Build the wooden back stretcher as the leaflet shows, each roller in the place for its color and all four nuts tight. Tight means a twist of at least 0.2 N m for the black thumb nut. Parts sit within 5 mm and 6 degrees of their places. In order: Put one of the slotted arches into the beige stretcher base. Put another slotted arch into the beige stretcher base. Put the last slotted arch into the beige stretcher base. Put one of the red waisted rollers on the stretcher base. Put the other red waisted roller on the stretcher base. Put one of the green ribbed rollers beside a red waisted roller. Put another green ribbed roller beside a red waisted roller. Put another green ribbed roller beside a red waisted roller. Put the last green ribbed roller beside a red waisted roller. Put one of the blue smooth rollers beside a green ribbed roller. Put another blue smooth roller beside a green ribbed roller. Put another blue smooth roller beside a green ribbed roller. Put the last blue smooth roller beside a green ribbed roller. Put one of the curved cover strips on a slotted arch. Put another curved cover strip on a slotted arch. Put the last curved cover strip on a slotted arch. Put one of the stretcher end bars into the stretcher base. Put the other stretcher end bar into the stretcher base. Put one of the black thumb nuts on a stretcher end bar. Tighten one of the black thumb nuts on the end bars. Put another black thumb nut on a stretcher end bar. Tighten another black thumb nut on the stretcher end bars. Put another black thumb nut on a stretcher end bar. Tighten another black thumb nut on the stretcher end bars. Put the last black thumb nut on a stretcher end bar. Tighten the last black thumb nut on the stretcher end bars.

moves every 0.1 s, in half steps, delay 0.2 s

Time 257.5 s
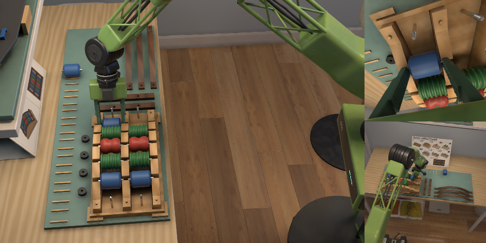C546 R445783516503595467600500508066e520639520

hold
hold
hold
R500498500
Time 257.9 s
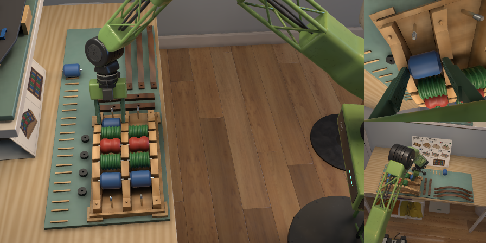C546 R445783516503595467600500508066e520639520

R500478500
R498456504
R485446527503500501500
R467452554507500500500
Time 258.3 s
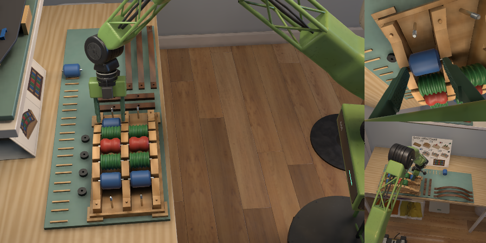C546 R445778516502595468600500508066e522636520

R456472574508500502500
R450490583510500500500
R447502589510500500500
R448504586510500500500
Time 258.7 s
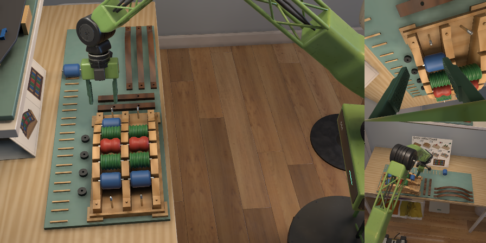C546 R437771529502596472600500508066e523636524

R448502586511500502500
R447502589513500501500
R447502589513500501500
R446502588511500502500
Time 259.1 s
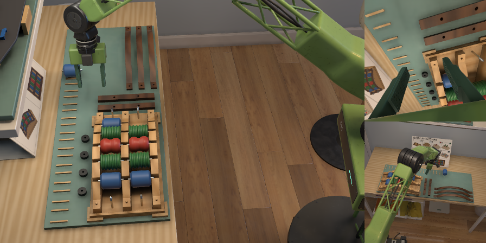C546 R426772549502598480600500508066e518646532

R447502589511500502500
R446502588514500503500
R446504588514500503500
R448508586511498502500
